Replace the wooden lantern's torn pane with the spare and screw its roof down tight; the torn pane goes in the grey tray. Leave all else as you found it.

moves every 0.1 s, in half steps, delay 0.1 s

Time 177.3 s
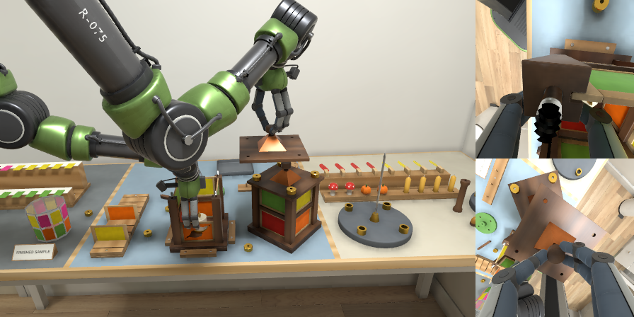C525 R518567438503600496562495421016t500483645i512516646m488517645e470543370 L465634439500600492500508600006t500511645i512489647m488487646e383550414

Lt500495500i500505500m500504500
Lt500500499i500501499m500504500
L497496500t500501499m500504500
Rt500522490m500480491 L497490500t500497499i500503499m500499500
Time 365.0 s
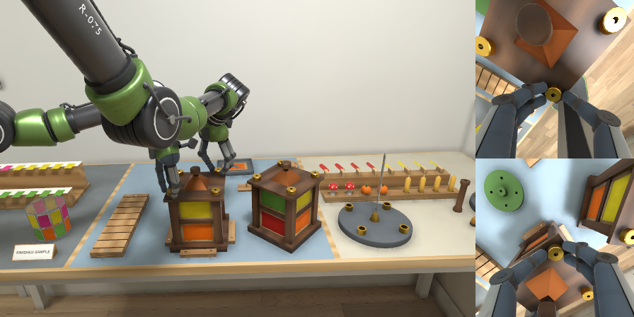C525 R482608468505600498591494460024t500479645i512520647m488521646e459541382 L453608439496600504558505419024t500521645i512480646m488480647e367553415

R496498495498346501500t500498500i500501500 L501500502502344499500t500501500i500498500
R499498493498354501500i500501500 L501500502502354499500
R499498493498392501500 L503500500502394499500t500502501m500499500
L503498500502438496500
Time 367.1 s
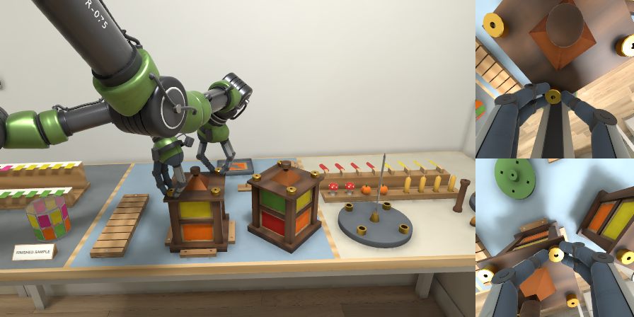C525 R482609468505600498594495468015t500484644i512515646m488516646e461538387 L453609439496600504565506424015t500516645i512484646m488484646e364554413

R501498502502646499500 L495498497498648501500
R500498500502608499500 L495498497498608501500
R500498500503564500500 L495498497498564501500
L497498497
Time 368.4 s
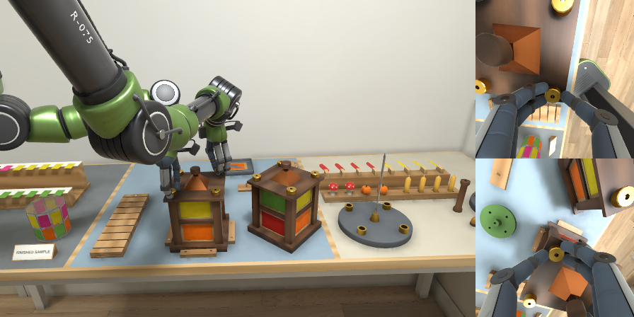C525 R482608469503600496555495417020t500481644i512518646m488519646e455545376 L453608439499600505505505400020t500518645i512481647m488481647e374552418

R493494498500354503500 L503496497499354498500i500498500
R495496497500348503500i500503500m500501500 L503498500499348498500i500498499m500499499
R495496497500346503500t500498501m500502500 L503498500500346497500i500499499
R498498494500346503500i500503500 L501500502502344499500t500501500i500499500m500499500
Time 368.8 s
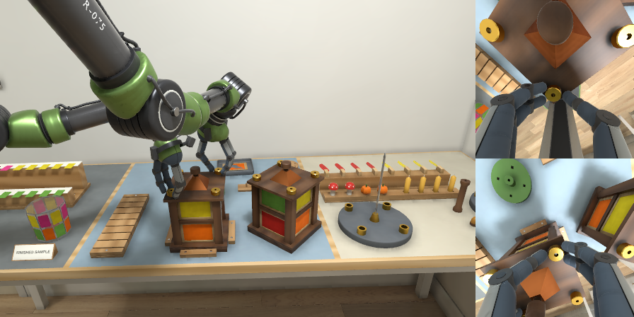C525 R482608468506600499598494480023t500480644i512520646m488520646e460539386 L453608439495600503574506433024t500521645i512479646m488480646e365554414

R498500491498352501500t500498501 L501500502502352499500t500502500
R498498491498392501500 L503500500503392497500m500498501
R495498494498438501500t500499500 L504498499502438496500
Rt500499500 Lm500499500
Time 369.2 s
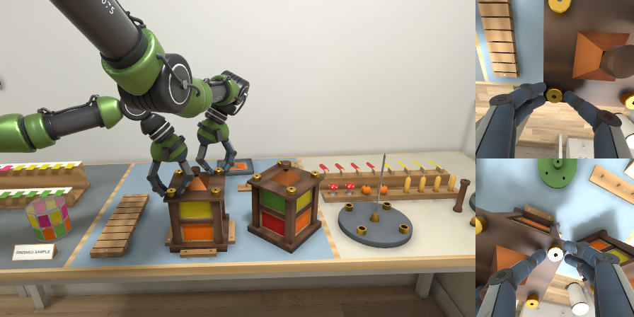C525 R482608468505600503585494552027t500478645i512522646m488522646e463530397 L453608439494600500600506502027t500523645i512478646m488478647e357554410

R499498498500490500500
Lt500501500
R500498497
hold
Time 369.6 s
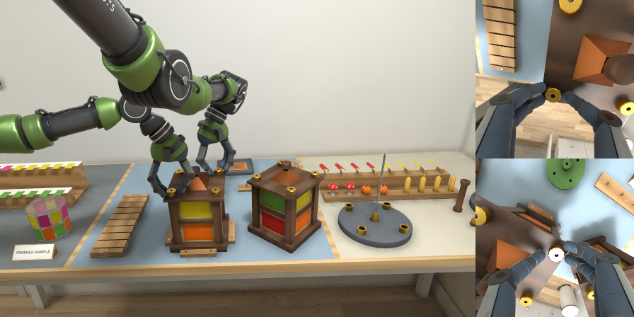C525 R481608468505600503583495556027t500477645i512522646m488522646e463529398 L454608439495600500600505506028t500523645i512478646m488478647e357554410

hold
Rt500504500i500497500m500497500 Lt500497500i500503500m500504500
R499498498500504500500i500496500m500496500 L497498500500502500500t500496500i500504500m500505500
Rt500504500i500496500 L497500500500504500500i500504500m500505500
R500498497500506500500t500504500i500496500m500496500 L497500500500506500500t500496500i500504500m500505500
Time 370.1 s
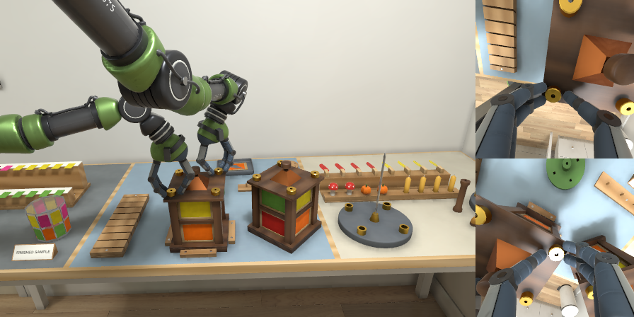C525 R481608468505600503583495556023t500480645i512520646m488520646e463529398 L453608439495600500600505505024t500521645i512480646m488481647e357554410

R499500496500514500500t500504500i500496500m500496500 L499500498500514500500t500496500i500504500
R497500497501552502500t500502500i500499500m500499500 L500500497499552498500t500501500i500499500m500501500
R497500497500594503500t500508497i500494498m500494498 L502500496499594498500t500494498i500504499m500505498
R497500500500628503500t500515493i500489495m500489495 L502500496499628498500t500487495i500509497m500510496
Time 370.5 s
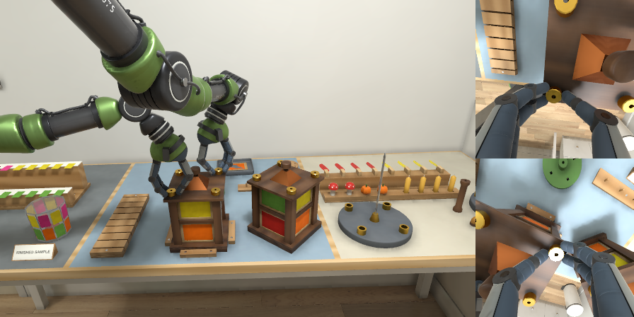C525 R482608468505600503588495548018t500482646i512517647m488518647e463530397 L453608439494600500600506496019t500519645i512483647m488483647e357554410

R497498500500644503500t500517492i500487495m500487495 L500498494499644498500t500488495m500509497
R497498500501652502500i500487495m500487495 L500498494497652497500t500487495i500509497m500509497
R498498501501654502500 L499498493497654497500t500486494i500510496m500511496
R498498501502654499500 L498498494499656498500t500485493i500511495m500512495
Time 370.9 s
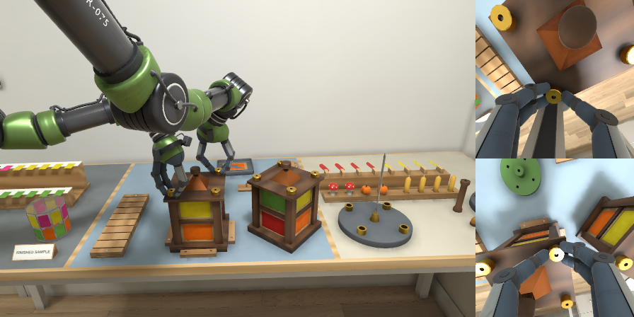C525 R482609468505600499597495478015t500484644i512516646m488517646e461538387 L453609439495600504573506431015t500517644i512484646m488485646e364554413

R501498502502648499500 L496498495500648500500
R500498500502608499500 L496496495498608501500t500486494
R500498500503564500500 L496496495498562501500i500511496
L497496497
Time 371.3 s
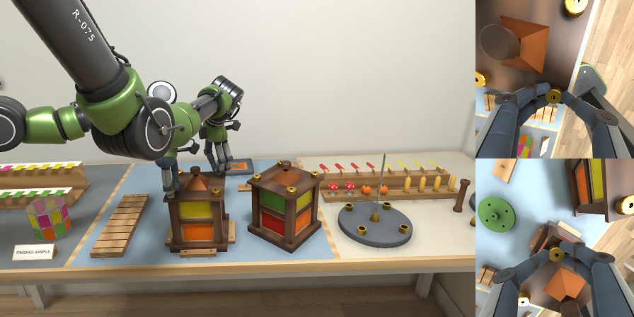C525 R482609469503600495554494416015t500484644i512516646m488517646e456544377 L453609439500600506503506400015t500517644i512484646m488485646e373552417

hold
hold
hold
R499496498500498500500t500512496i500490497m500490497 L497496497498498501500t500489496i500509497m500510497
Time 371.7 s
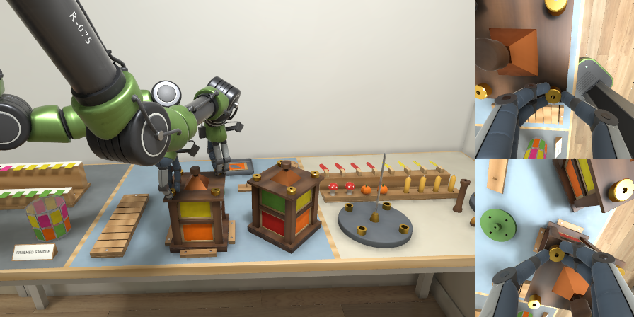C525 R482609469502600495543495410015t500484644i512516646m488517646e455545375 L453609439501600505492505400015t500517644i512484646m488485646e375552418

R499496498500488500500t500504499i500497499m500497499 L497494497498488501500t500496499i500503499m500503499
R499494498501448502500t500499500i500501500m500501500 L499494496498448501500t500501500i500499500m500499500
R497494497501404502500t500498500i500502500m500502500 L499492496500404500500t500502500i500498500m500498500
R497494497501370502500t500497500i500503500m500503500 L500494497500370500500t500503500i500497500m500498500
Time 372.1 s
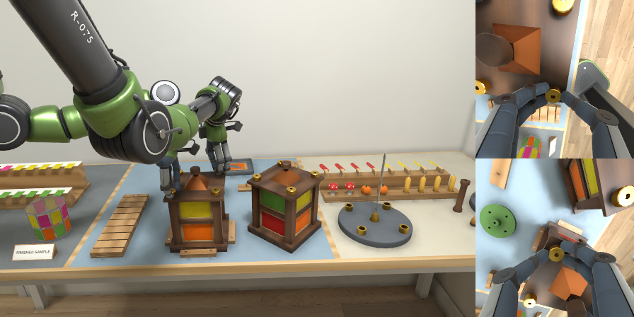C525 R482608469503600496555495417018t500482645i512518646m488518646e455545376 L453608439499600505505505400018t500518644i512483646m488482647e374552418

R495494497501354502500 L500496497500352500500
R495496497503348503500 L502498499499346498500t500501500
R493496495501346504500t500500499 L503498500500344497500i500499500m500498500
R496498495500344503500t500499500 L501498502502344499500t500501501i500498500m500497500
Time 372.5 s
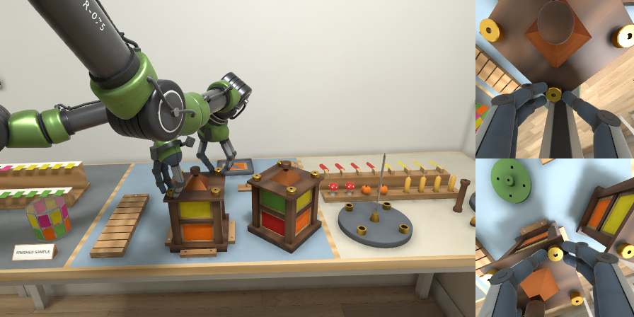C525 R482608468506600499598494479023t500480645i512520646m488520646e460539385 L453608439495600503574506433022t500520644i512480646m488481647e365554414

R499498493500352500500 L503500503502354499500t500502501
R499498493498392501500t500498500i500501500m500501500 L503500500503392497500
R498498494498438501500t500499500 Lt500501500
Rt500499500i500501500 Lt500501500
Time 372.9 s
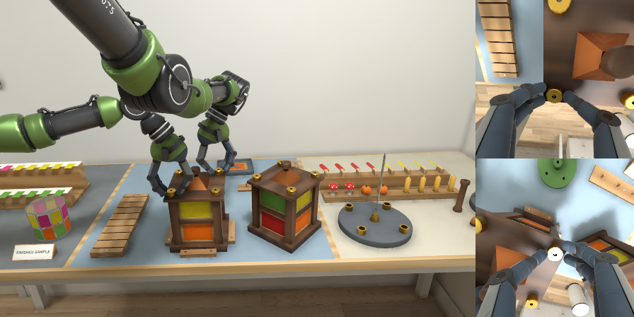C525 R482608468505600503587494550025t500479645i512520646m488521646e463530396 L453608439494600500600506499026t500522645i512479646m488478647e358554410

R497498497i500501500 Lt500501500
Rt500499500m500501500
Rt500499500
Rt500502501i500497501m500497501 Lt500496500i500503500m500504500
R499498498500502500500t500503501i500496501m500496501 L498498501500502500500i500504500m500505500
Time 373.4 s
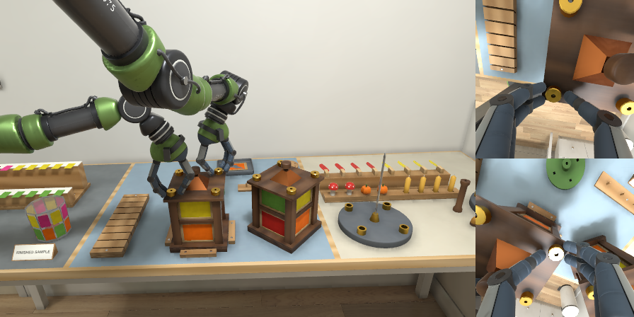C525 R482608468504600503583495556027t500478645i512521646m488522646e463529398 L453608439495600500600505505027t500523645i512478646m488478647e357554410

R499498498502504499500t500504500i500495500m500495500 L498500501500504500500t500496500i500504500m500505500
R500498497500506500500t500505500i500495500m500494500 L500500500500506500500t500496500i500504500m500505500
R499500496500514500500t500503499i500497499m500497499 L500500500499514498500t500499500i500499500m500501500
R497500497500552500500t500509497i500492497m500492497 L500500497499552498500t500495498i500503499m500504498
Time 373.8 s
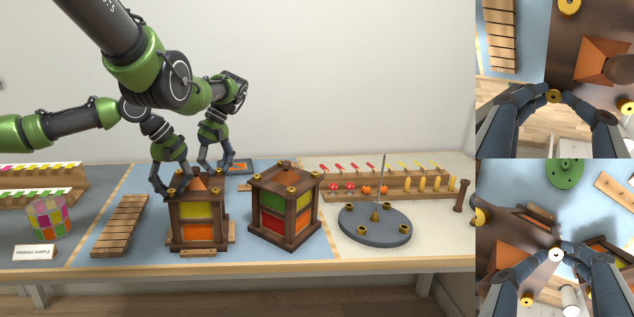C525 R482608468504600503584495554019t500481645i512517647m488518647e463529398 L453608440495600500600505504019t500519645i512482646m488482647e357554410

R497500497498594501500t500515494i500488495m500488495 L500500497499594498500t500491496i500507498m500508497
R496498498500628503500t500517493i500487495m500486495 L500500494499628498500t500488495i500509497m500510496
R497498500501644502500i500486495m500486495 L500498494499644498500t500487495i500509497m500511496
R497498500501652502500i500487495 L500498494497652497500t500485494i500509497m500512496
